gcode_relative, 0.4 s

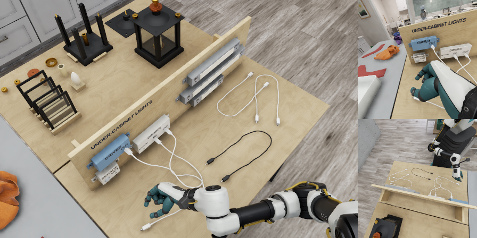R 457 -359 152, 66 35 -67, 47 -88 0, 13, tips 15 27 124, 15 67 126, 6 44 74, -10 41 66, -21 39 60. Base. Camera 372 -65 1058, -1 -57 -82, -100 3 0

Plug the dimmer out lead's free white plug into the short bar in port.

G91 G1 X-3.6 Y-1.6 Z-42.3 A0.0 B0.0 C0.0 S12.1
